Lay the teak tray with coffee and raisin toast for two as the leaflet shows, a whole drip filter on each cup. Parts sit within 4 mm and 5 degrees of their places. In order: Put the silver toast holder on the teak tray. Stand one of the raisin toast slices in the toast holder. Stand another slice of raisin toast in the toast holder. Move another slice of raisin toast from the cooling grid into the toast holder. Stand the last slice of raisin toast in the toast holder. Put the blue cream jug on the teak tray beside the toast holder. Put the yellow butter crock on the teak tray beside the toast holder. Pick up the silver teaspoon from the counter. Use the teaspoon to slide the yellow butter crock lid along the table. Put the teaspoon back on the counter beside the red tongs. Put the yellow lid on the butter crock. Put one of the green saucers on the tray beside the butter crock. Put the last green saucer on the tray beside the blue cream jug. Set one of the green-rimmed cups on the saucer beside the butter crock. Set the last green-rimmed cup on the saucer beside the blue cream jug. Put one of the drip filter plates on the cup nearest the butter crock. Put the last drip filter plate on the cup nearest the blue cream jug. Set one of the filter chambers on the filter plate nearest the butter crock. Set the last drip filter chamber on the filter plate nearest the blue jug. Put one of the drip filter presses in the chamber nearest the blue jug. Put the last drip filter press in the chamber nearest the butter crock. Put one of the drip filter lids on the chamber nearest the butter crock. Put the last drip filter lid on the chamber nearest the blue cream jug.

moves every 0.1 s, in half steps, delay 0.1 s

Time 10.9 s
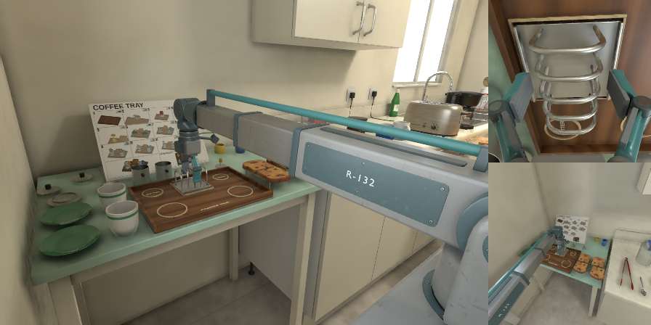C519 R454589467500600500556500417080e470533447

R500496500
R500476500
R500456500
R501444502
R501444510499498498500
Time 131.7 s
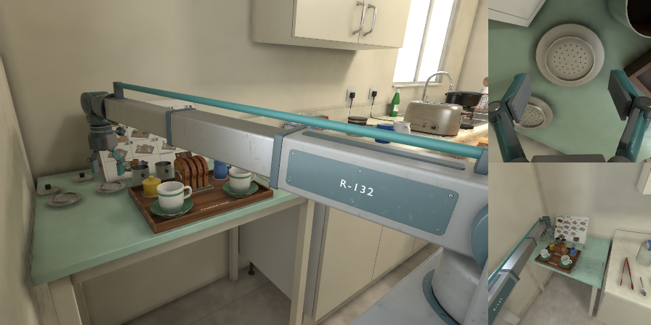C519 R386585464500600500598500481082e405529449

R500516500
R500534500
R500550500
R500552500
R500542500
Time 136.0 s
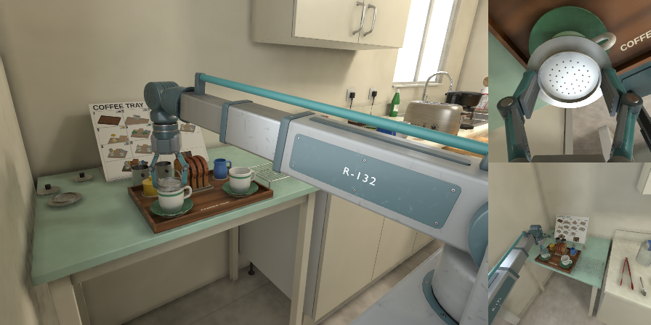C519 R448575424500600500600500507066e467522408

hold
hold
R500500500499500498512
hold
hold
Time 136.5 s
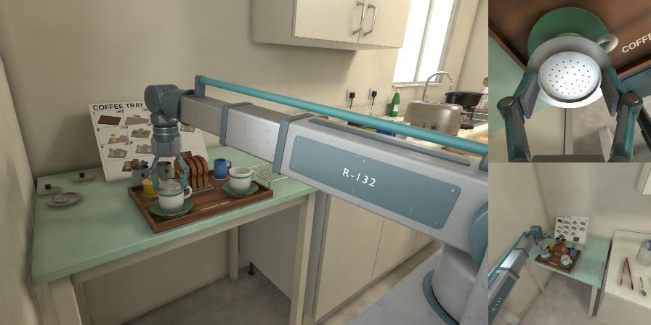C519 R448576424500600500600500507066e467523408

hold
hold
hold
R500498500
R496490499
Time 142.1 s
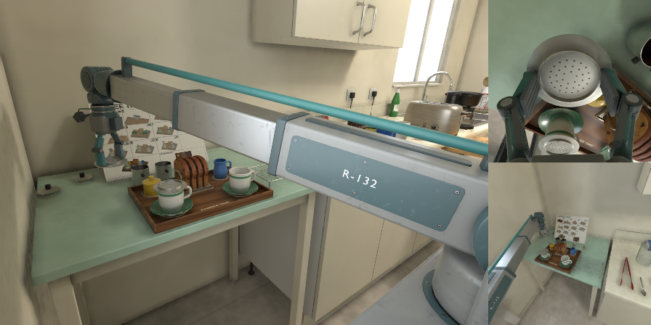C519 R402566446499600500527500596066e422512431

R651476519500508500500
R650482517500508500500
R652486517499510498500
R652492517501510497500
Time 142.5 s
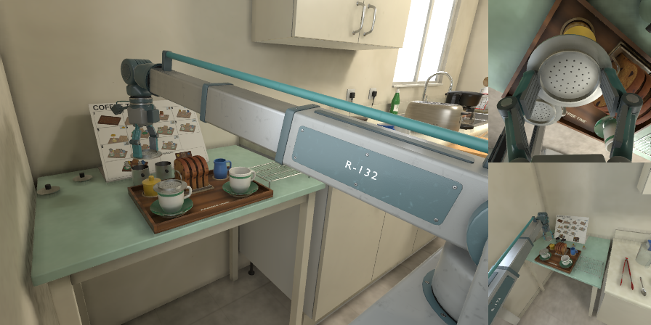C519 R428561449499600500532501595066e447509433

R653496519501510497500
R653502519500508500500
R653506519500508500500
R652514517500508500500
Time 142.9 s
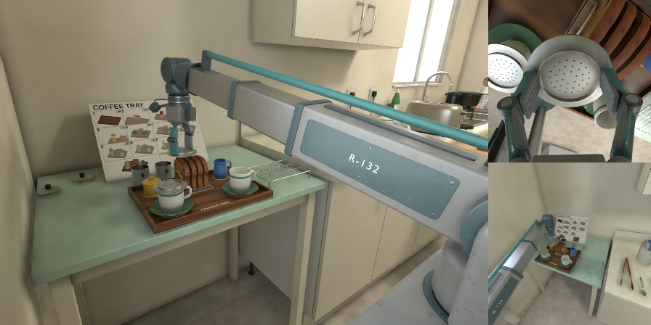C519 R455560452500600500537500593066e471508434

R650520517501508497500
R643532516499506498500
R632540515499506498500
R606540512
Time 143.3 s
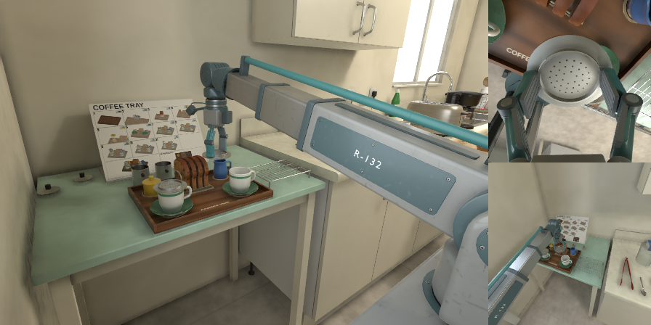C519 R481563455500600500541500591066e495511435

R575532510
R540520505
R518510502
hold
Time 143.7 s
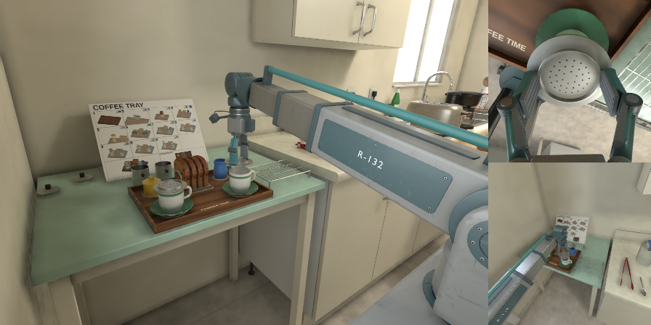C519 R495569457500600499543501590066e509517436

hold
hold
R500516500
R500532500
R500540500
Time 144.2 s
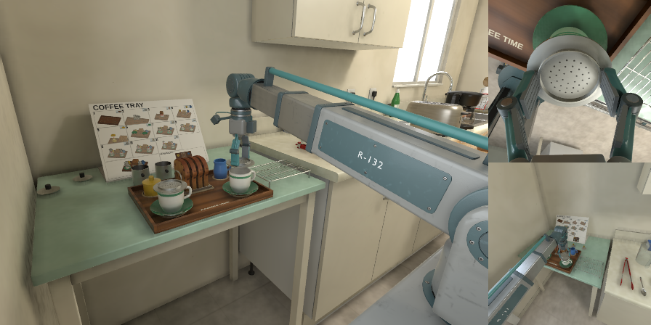C519 R497570457500600500543500590066e509518436

R500534500
R500520500
hold
hold
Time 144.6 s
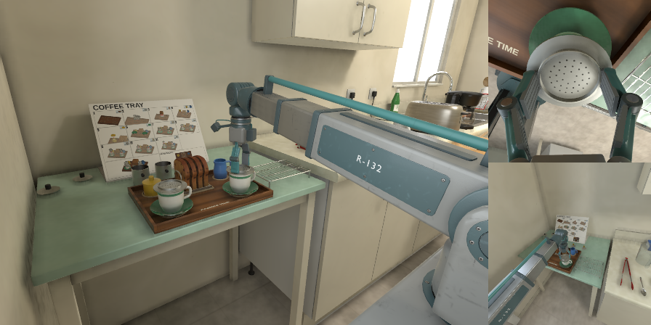C519 R497576457500600499543500590066e509523436

hold
R500500500500500500512
hold
hold
hold
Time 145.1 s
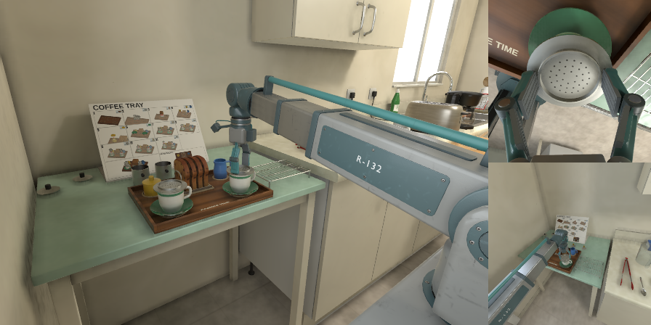C519 R497576457500600500543500590073e509523436

R498492501
R492476503
R476454510
R448432522
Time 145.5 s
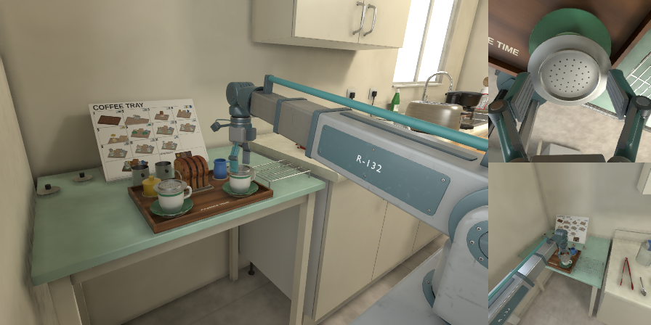C519 R496575457500600500543500590078e509522436

R416428538
R386438550
R368458559500498500500
R359480562500496500500
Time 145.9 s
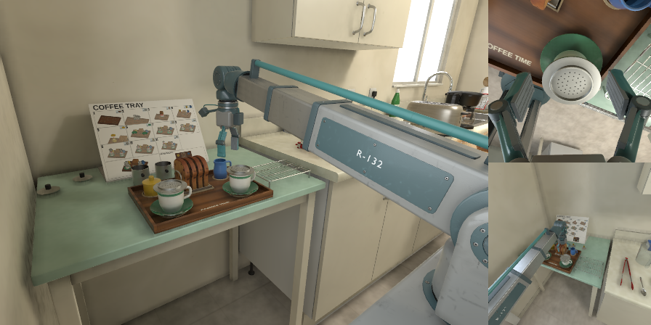C519 R487565461500600500543500590078e497512442

R355498563500494500497
R355512563500494500500
R356526561501492502500
R359538562501492502500
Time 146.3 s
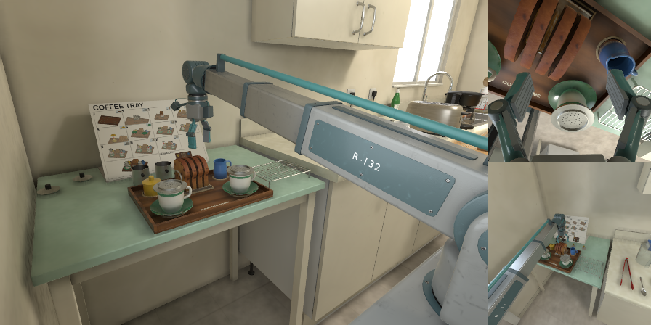C519 R459562474501600500540500591078e473509454

R365552558501492502500
R373564555501492502500
R395568545
R423560533
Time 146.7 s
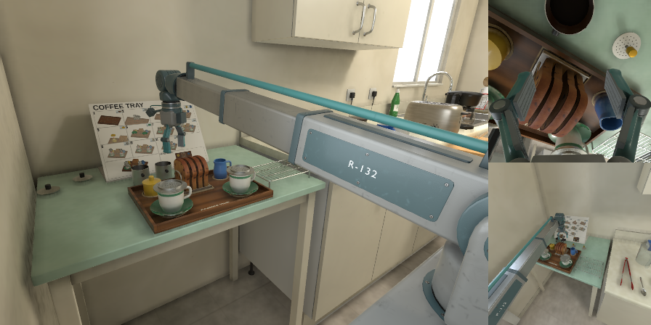C519 R435570484501600500536500593075e451516465

R454544520
hold
hold
R498502501500498500500
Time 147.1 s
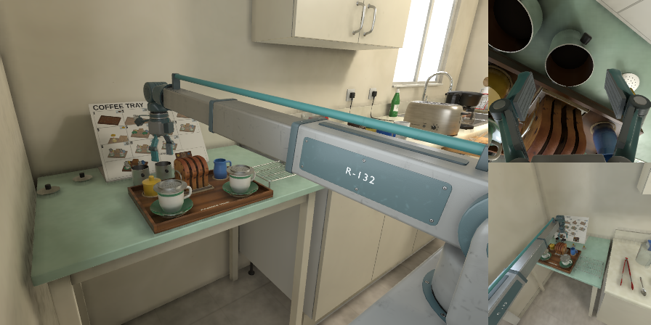C519 R425578489500600500535500594075e441524470

R500500500
hold
R500502500
R500516500
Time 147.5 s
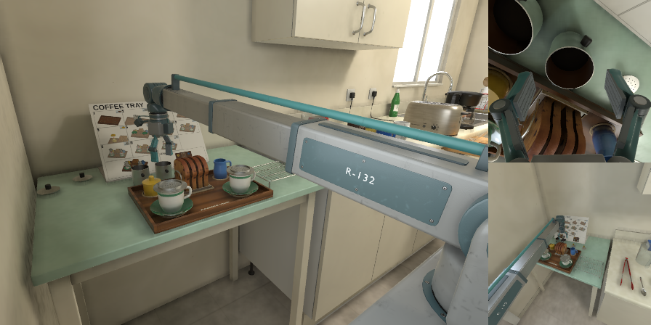C519 R425579489500600500534500594075e441524470

R500536500
R500550500
R502554499
R500546500
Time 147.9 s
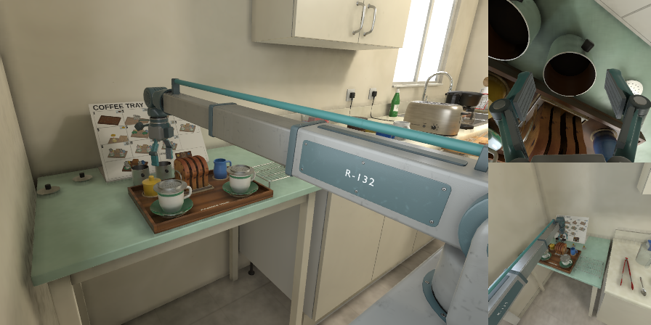C519 R425582489500600500534500594075e441528470

R500536500
hold
R500508500
hold
